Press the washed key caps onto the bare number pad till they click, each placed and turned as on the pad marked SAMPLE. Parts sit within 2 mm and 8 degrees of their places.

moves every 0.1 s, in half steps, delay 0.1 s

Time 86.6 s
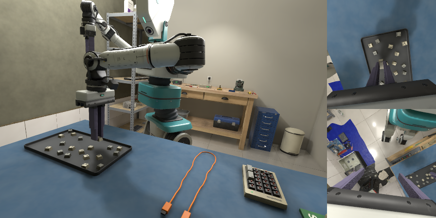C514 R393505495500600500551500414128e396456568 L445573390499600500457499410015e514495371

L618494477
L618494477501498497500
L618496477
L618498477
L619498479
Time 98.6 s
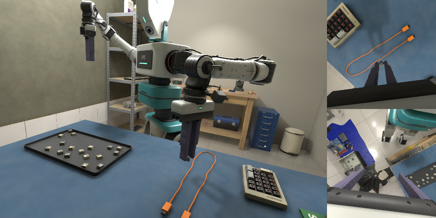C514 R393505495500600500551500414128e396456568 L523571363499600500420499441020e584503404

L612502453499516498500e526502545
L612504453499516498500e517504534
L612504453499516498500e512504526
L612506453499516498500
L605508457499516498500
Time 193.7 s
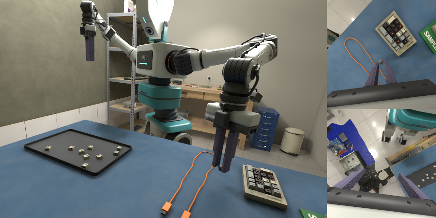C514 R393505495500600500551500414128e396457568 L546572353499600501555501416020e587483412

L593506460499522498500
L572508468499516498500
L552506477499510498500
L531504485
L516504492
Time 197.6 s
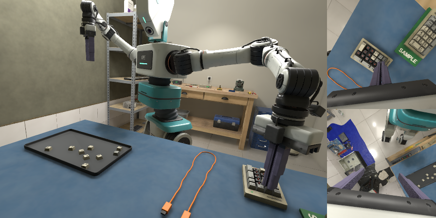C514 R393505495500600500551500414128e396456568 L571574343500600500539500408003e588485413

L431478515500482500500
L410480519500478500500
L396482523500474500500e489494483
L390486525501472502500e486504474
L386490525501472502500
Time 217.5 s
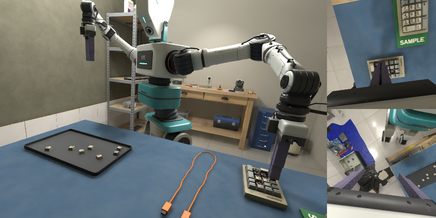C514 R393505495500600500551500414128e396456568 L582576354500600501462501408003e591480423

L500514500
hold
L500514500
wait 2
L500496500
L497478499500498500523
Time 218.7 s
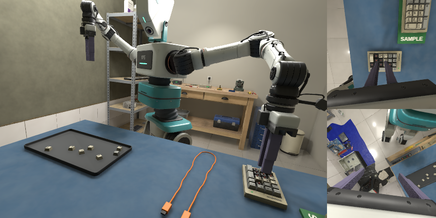C514 R393505495500600500551500414128e396456568 L573571357500600500480500402026e591477425

L389484535500428500500
L385490535501428502500
L385494535501428502500
L384496533501428502500
L384498533501428502500
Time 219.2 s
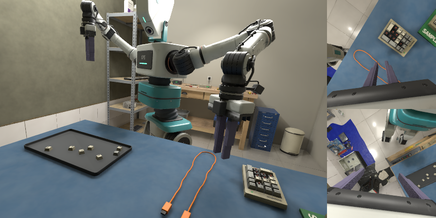C514 R393505495500600500551500414128e396456568 L543567366501600500543499410026e585468419

L385500535501428502500e473510442
L385502535501428502500
L385502532501428502500
L387506534501428502500
L385508535499428503500
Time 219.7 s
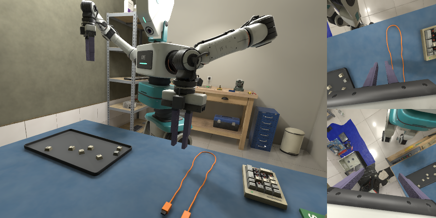C514 R393505495500600500551500414128e396456568 L511567375501600500590499457026e576472401

L385512535499428503500
L387514534501426502500
L388518533500428500500
L394522531500438500500
L405524529499448503500e400606473
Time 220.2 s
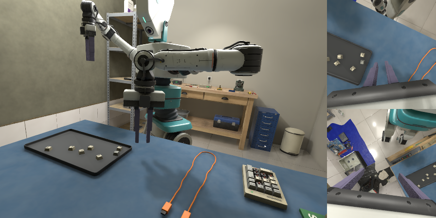C514 R393505495500600500551500414128e396456568 L481570384501600500597499523026e555501379

L427522523499464503500
L449520516498478501500
L470516509500490500500
L484512505
hold
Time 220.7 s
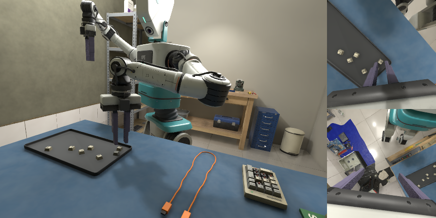C514 R393505495500600500551500414128e396456568 L463576390501600500586499551026e535520375

hold
hold
hold
hold
L500510500
L500520500
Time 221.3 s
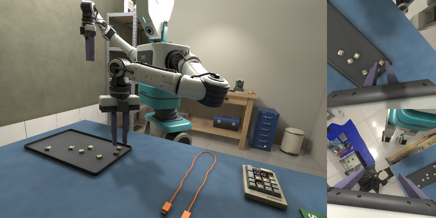C514 R393505495500600500551500414128e396456568 L462576390500600500586500550026e535520375

L500520500
L500514500
L500510500
L500506500498500501474
hold
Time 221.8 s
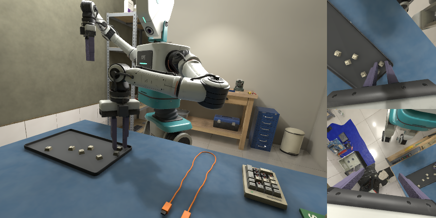C514 R393505495500600500551500414128e396456568 L462581390500600500586500550026e535521376

hold
L500500500
hold
hold
L500498500
L500482500
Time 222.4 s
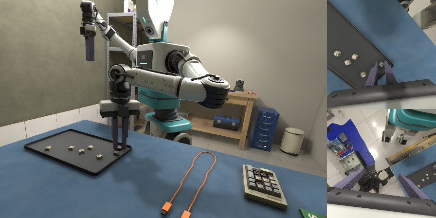C514 R393505495500600500551500414128e396456568 L462581390500600500586500550020e536521376

L503468498
L520470494502508499500
L540478489502518499500
L566484482500528500500
L588486475500538500500
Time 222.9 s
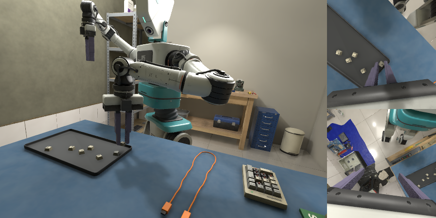C514 R393505495500600500551500414128e396456568 L467575388500600500589500545020e540516375

L601488472502546499500
L606490469502548499500
L607490468500548500500
L609492467500548500500e564384578
L610494468500548500500
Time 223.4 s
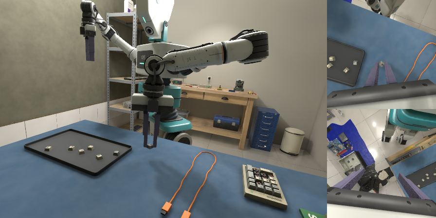C514 R393505495500600500551500414128e396456568 L493572381500600500600500505020e565482387

L611496465500550500500
L609496466499550498500
L610498468499550498500
L610500468499550498500
L610500468501550497500
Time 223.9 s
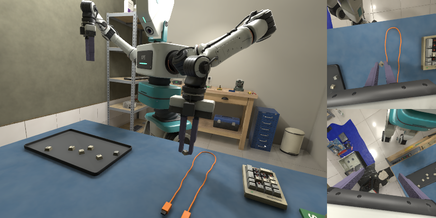C514 R393505495500600500551500414128e396456568 L523571372499600500592501460020e578465408

L609502467501550497500
L609502467499550498500
L610504468499550498500
L608504469499548498500
L599506470499542498500
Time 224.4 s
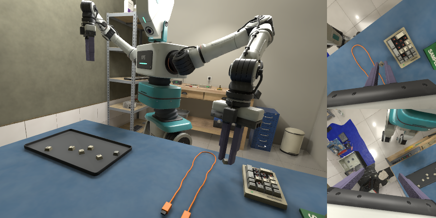C514 R393505495500600500551500414128e396456568 L553571363499600500564501423020e585466420

L589508472499536498500
L572510478499526498500
L551508484499516498500
L532506491
L516504495
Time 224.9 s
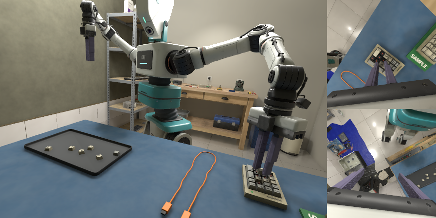C514 R393505495500600500551500414128e396456568 L575574357499600500539501408020e589472422

L506500498
L502500499
hold
L500500500
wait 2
L500506500
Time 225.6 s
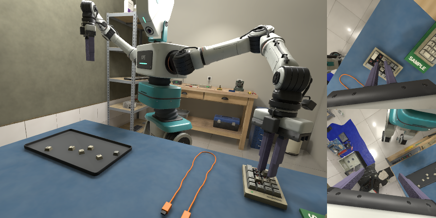C514 R393505495500600500551500414128e396456568 L577574356500600500539500408020e589473422

L500512500
L500514500
L499510498499500498510
L499504498499500498505
hold
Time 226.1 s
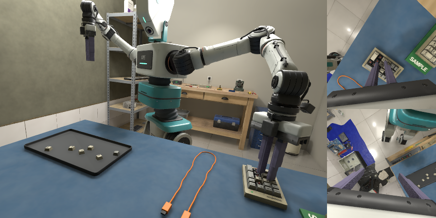C514 R393505495500600500551500414128e396456568 L577577356500600500539500408020e589474422

hold
hold
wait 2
L500496500
L500492500500500500481
hold
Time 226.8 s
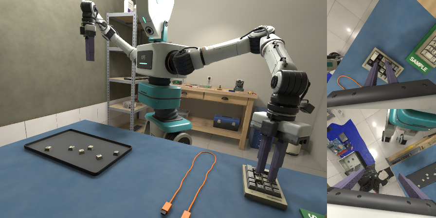C514 R393505495500600500551500414128e396456568 L577576356500600500539500408025e589474422

hold
hold
hold
L500506500
L500512500
L500514500
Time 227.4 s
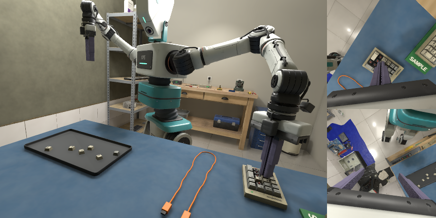C514 R393505495500600500551500414128e396456568 L577576356500600500539500408002e589473422

L500514500
L500516500
hold
hold
L500496500
L496478500501502502524
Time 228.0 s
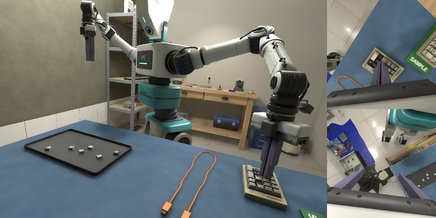C514 R392506495500600500551500414128e396456568 L577577356500600499539499408002e589474421

L480470506501506502500
L460472511500514500500
L433476514500524500500
L412480518500530500500
L399484524500534500500
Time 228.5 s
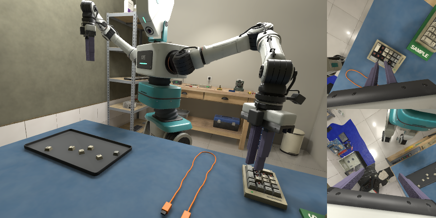C514 R393505495500600500551500414128e396456568 L566570358500600500526500403027e588471423

L393486525500538500500e492500479
L390490525500538500500
L387492524501538502500
L388496526501538502500
L388498526501538502500
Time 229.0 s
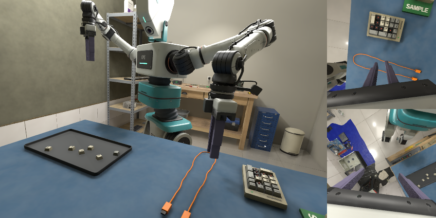C514 R393505495500600500551500414128e396456568 L536567365500600500491500400026e585470416

L388500526501538502500
L388502526501536502500
L388504526501536502500
L387506524500538500500
L387508524500538500500
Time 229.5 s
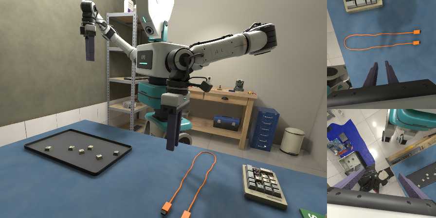C514 R393505495500600500551500414128e396456568 L506567372500600500457500410026e576478398

L390512525501538502500
L390514525501538502500
L390518525500536500500
L398522522498532501500
L410524522498528501500
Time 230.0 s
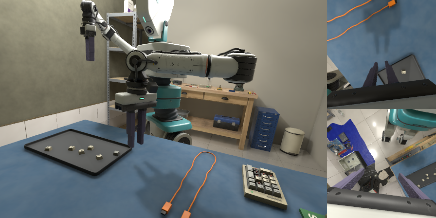C514 R393505495500600500551500414128e396456568 L476571379501600501428501430026e553502378

L431522518499520503500e429546486
L451520512501510502500e452526492
L471516507500504500500
L485510502498502501500
hold
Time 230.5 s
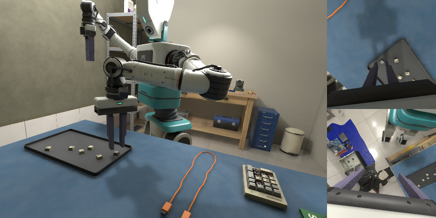C514 R393505495500600500551500414128e396456568 L461576382501600500420501440026e536515374

hold
L500502500
hold
hold
hold
L500508500
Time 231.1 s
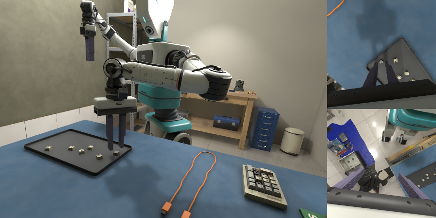C514 R393505495500600500551500414128e396456568 L461577382500600500420500440026e535515374

L500518500500498500500
L502520499
L502516499
L500510500
L498504501500500500474
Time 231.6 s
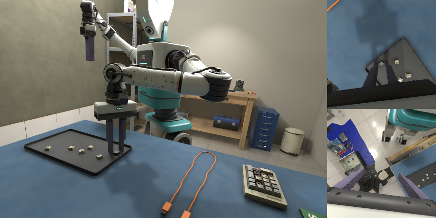C514 R393505495500600500551500414128e396456568 L461581382500600500420500440026e536516374

hold
hold
L502500499
hold
hold
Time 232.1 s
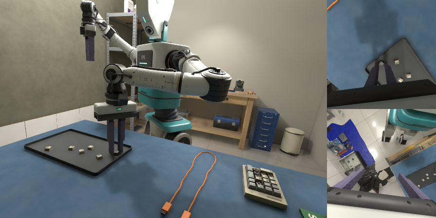C514 R393505495500600500551500414128e396456568 L461581382500600500420500440020e536516374

L500498500
L500482500
L503468501500498500500
L518470495502486499500
L539480487502470499500
L563484479500450500500
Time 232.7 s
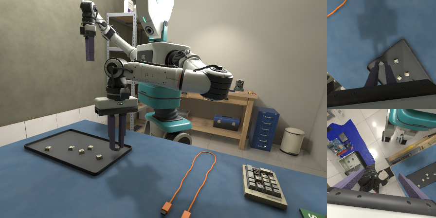C514 R393505495500600500551500414128e396456568 L463576382500600500423500436020e537514374

L584486475500434500500
L595486471500424500500
L598488468502420499500
L601492469502418499500
L603494468500418500500e575418562
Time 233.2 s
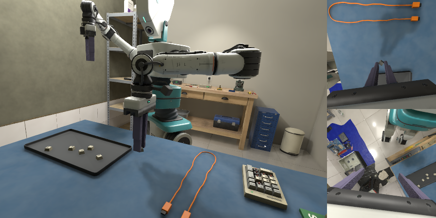C514 R393505495500600500551500414128e396456568 L485572375500600500475500403020e559496381

L603494468500418500500
L603494468500418500500
L605498467502418499500
L603500468502418499500
L602498466499418498500
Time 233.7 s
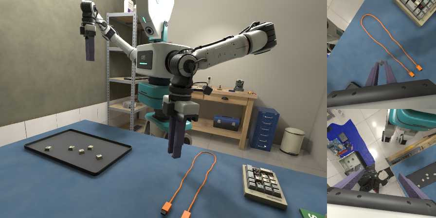C514 R393505495500600500551500414128e396456568 L513571366499600500551501414020e575476399

L603500468499418498500
L603502468501420497500
L603502468501420497500e515488531
L603504468499418498500
L601506469500420500500
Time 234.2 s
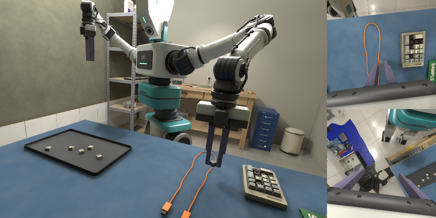C514 R393505495500600500551500414128e396456568 L541571357500600501597500475020e581468410

L597506470500430500500
L586506472499442498500
L567508479499460498500
L547508484499476498500
L530506491
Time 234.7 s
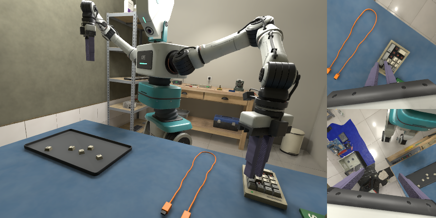C514 R393505495500600500551500414128e396456568 L565573350499600500594501534020e582469413

L516504495
L504502500500500500500
L500500500
hold
L500500500
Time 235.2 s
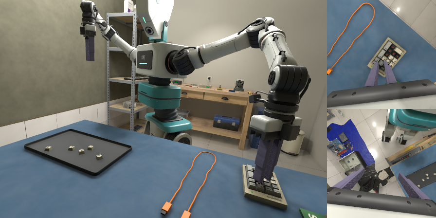C514 R393505495500600500551500414128e396456568 L570574348500600500592500539020e583469413

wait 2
L499508498
L499514498
L499514498
L501510497500500500510
L502504499499500498505
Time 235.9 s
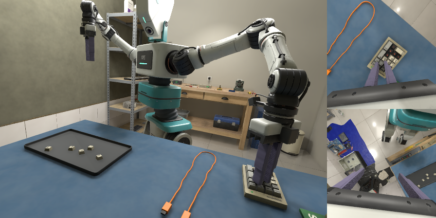C514 R393505495500600500551500414128e396456568 L570576348500600500592500539020e582470411

L500500500
L500498500500500500500
L500498500
L498496504
L495494508500500500481
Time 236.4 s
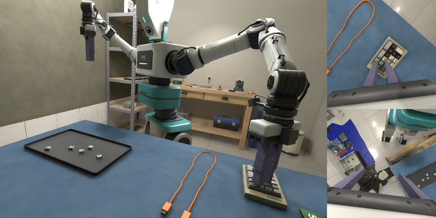C514 R393505495500600500551500414128e396456568 L570577348500600500592500539025e582471411

L499494506
L499498503
hold
hold
L500506500
L500512500
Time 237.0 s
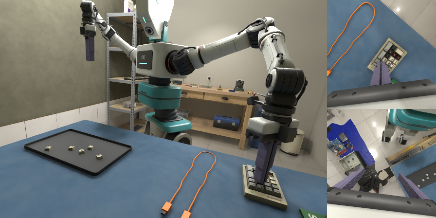C514 R393505495500600500551500414128e396456568 L569576349500600500592500539003e582470412

L500516500
L500516500
hold
hold
L500496500
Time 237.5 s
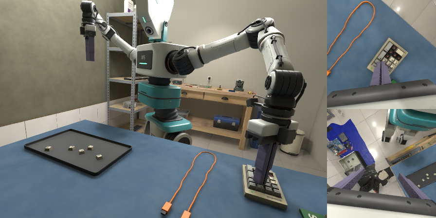C514 R392505495500600500551500414128e396456568 L569577349500600500592500539003e582470411

L496480500502500499525
L481470503500502500500
L459472510500504500500
L431476515500508500500
L411480516500510500500
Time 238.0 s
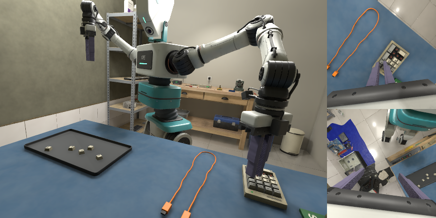C514 R393505495500600500551500414128e396456568 L563571350500600500593500537025e582468413

L397482520500512500500
L389486523501512502500
L385490523501512502500
L385494523501512502500
L386496522500512500500
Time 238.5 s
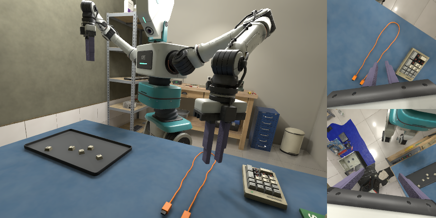C514 R393505495500600500551500414128e396456568 L533567356501600500597499526028e577465408

L386498522500512500500
L385500523501512502500
L385502523501512502500
L385504523499512503500
L386506522499512503500
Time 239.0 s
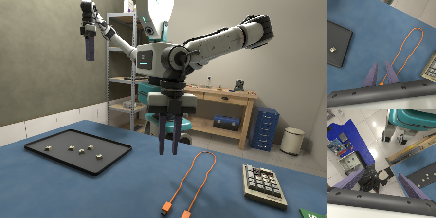C514 R393505495500600500551500414128e396456568 L502567362501600500599499515028e568474392

L389508523501512502500
L391510522500512500500
L388514521500512500500e399664460
L386518522498512501500
L392520524498512501500
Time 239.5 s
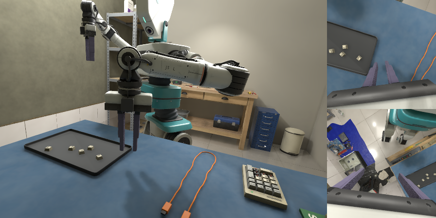C514 R393505495500600500551500414128e396456568 L472570368501600501600499504028e548511377

L405526522500510500500e402556495
L427526515498508501500e430522497
L447522510e455512500
L468516506499502503500
L483510503
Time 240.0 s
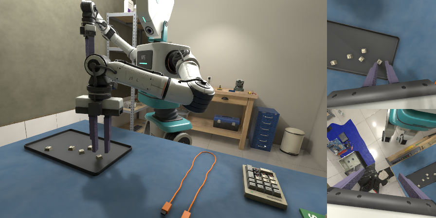C514 R393505495500600500551500414128e396456568 L451576373501600500600499497028e524525375

hold
L498502501
hold
hold
hold
L500510500
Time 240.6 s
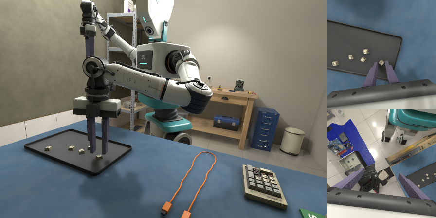C514 R393505495500600500551500414128e396456568 L450577373500600500600500497028e523526376

L501518502
L501520502
L500514500
L500510500
L500506500500500500472
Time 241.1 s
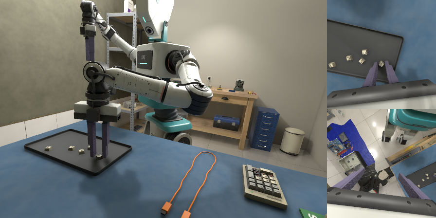C514 R393505495500600500551500414128e396456568 L450580373500600500600500497028e524527376

hold
hold
hold
L500496500
L500482500
